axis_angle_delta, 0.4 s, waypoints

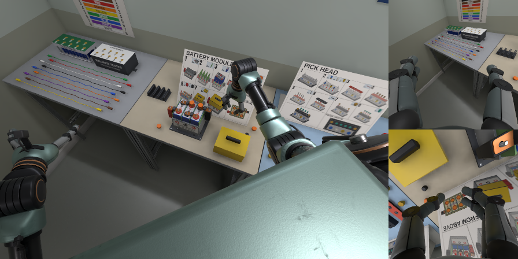R 514 -388 144, 0 0 -100, 94 33 0, 31, tips 0 -25 145, 12 24 147, -12 23 147. L 530 282 349, 93 4 -37, -6 -97 -25, 126, tips 0 75 145, 12 -74 147, -12 -74 147. Base. Camera 116 -27 801, 47 -20 -86, -39 -92 0

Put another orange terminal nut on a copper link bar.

right position: -4.4 -6.9 -3.5; rotation: 0.00 0.00 1.00 46.3; thumb: 0.0 0.0 0.0; index: 0.0 0.0 0.0; middle: 0.0 0.0 0.0
left position: 0.0 0.0 0.0; rotation: 0.65 -0.21 0.73 0.1
base: 0.0 0.0 0.0
